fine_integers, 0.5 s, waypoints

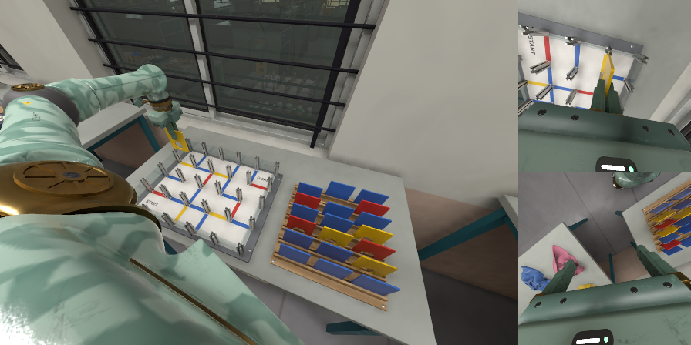R 403 -412 461, 0 0 -100, 0 100 0, 110. L 357 685 169, 0 0 -100, 95 33 0, 3. Base. Head 41 48. Camera 131 52 592, 51 44 -74, 65 -76 0
40302,-41202,46075,-15,-31383,-9,11000,35657,68535,16907,-18229,-25581,-34,325,0,0,0,7080,8314

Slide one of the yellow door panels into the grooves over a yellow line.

40326,-41211,46068,-16,-31382,-11,11000,35687,68499,11046,-18227,-25577,-53,0,11,2,-6,7071,8314
